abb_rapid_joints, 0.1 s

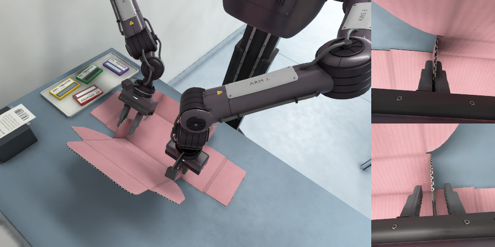R joints 67 54 -113 110 -12 -51 -66, 498 -199 54, 64 -1 -77, -3 -100 -1, 35. L joints 83 5 -117 63 -64 8 -31, 513 31 49, -6 0 -100, -3 -100 0, 2. Torso joints 811. Base. Camera 852 140 732, -57 -23 -79, -52 84 13
T_ROB_R: MoveAbsJ [66.7,54.4,-112.8,109.5,-12.4,-51.2,-65.7], vmax, fine, tool0;
T_ROB_R: g_MoveTo 35.3;
T_ROB_L: MoveAbsJ [82.7,4.7,-116.8,63.0,-63.7,8.2,-30.5], vmax, fine, tool0;
T_ROB_L: g_MoveTo 2.4;
Set_torso [811.3];
Set_base [0.0,0.0,0.0];

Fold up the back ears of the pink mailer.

T_ROB_R: MoveAbsJ [66.9,55.1,-112.7,110.8,-12.8,-51.8,-65.7], vmax, fine, tool0;
T_ROB_L: MoveAbsJ [82.6,5.1,-116.8,63.6,-63.3,7.6,-30.2], vmax, fine, tool0;
T_ROB_L: g_MoveTo 0.5;
Set_base [-0.1,0.0,0.0];
